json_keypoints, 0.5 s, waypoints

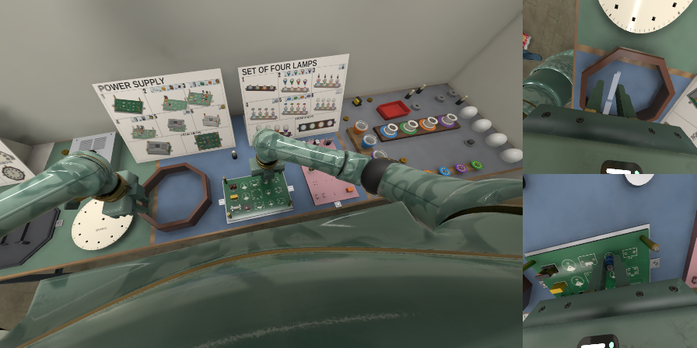R 378 -89 35, 0 0 -100, 0 -100 0, 15. L 328 305 110, -1 1 -100, 100 1 -1, 23. Base. Camera 101 -13 628, 44 -9 -89, -21 -98 0
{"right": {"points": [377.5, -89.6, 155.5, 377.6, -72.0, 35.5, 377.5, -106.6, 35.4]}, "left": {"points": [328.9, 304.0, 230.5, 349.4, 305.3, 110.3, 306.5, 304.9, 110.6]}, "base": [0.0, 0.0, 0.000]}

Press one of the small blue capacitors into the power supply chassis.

{"right": {"points": [377.0, -90.2, 140.7, 377.3, -75.8, 20.8, 377.1, -102.8, 20.6]}, "base": [0.0, -0.1, 0.000]}
